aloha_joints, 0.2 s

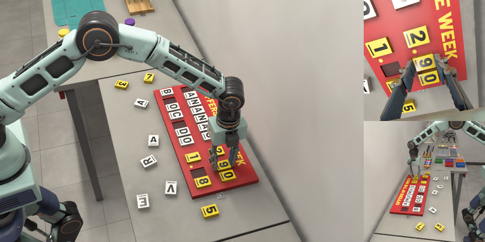R joints 3 54 -20 74 19 55 71, 618 -159 43, 1 -1 -100, 99 -13 1, 43. Torso joints 394. Base. Camera 208 -770 1007, 28 62 -73, 91 -41 0
[0.059, 0.937, -0.342, 1.296, 0.329, 0.955, 1.241, 0.31, 0.394, 0.000, 0.000, 0.000]

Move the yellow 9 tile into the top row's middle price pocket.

[0.059, 0.937, -0.342, 1.296, 0.329, 0.956, 1.241, 0.41, 0.394, 0.000, 0.000, 0.000]
